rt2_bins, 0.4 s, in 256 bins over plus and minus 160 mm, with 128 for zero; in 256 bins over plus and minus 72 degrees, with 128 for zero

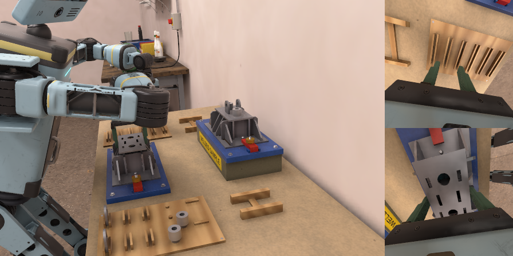R 319 2 106, 0 -1 -100, -100 1 0, 92. L 427 381 129, 0 -1 -100, -100 -1 0, 43. Base. Camera 303 -1133 536, 20 92 -33, 97 -23 -7

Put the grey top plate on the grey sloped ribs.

0 128 128 124 128 128 128 66 128 128 128 128 128 128 155 128 128 128
